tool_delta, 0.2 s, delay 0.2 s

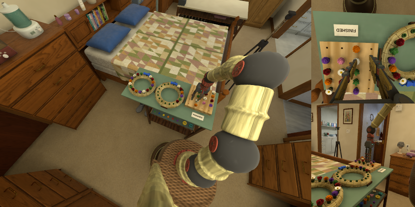R 361 811 461, -1 100 0, -95 -1 33, 42. Base. Camera 1717, 0 89 45, 100 0 0

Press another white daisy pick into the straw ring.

R488470509501500499500 B500500500
